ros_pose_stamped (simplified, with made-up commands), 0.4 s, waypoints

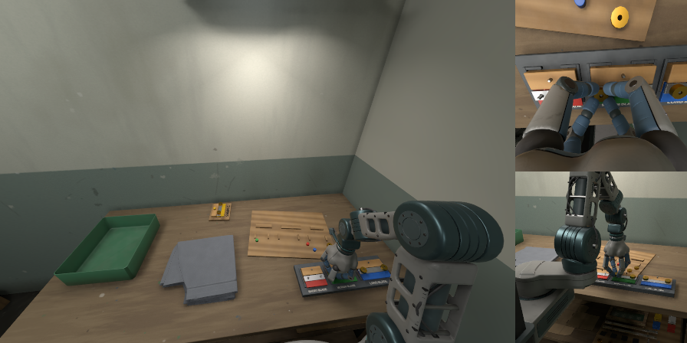R 372 -204 56, 1 0 -100, -75 -66 0, 17, tips 0 -18 157, 18 0 156, 0 18 157, -18 0 156. Base. Camera 29 152 772, 85 -10 -52, -12 -99 0
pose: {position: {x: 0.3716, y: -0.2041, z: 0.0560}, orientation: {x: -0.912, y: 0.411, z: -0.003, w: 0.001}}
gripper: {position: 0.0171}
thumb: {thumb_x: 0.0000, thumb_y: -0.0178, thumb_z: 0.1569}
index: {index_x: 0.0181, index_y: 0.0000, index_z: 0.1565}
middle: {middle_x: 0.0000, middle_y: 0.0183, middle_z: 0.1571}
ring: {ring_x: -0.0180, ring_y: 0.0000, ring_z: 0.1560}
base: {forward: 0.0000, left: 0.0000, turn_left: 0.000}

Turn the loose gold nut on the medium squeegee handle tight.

pose: {position: {x: 0.3704, y: -0.2051, z: 0.0570}, orientation: {x: -0.910, y: 0.416, z: -0.002, w: 0.000}}
gripper: {position: 0.0217}
thumb: {thumb_x: 0.0000, thumb_y: -0.0214, thumb_z: 0.1570}
index: {index_x: 0.0217, index_y: 0.0000, index_z: 0.1566}
middle: {middle_x: 0.0000, middle_y: 0.0216, middle_z: 0.1572}
ring: {ring_x: -0.0214, ring_y: 0.0000, ring_z: 0.1561}
base: {forward: 0.0000, left: 0.0000, turn_left: -0.001}
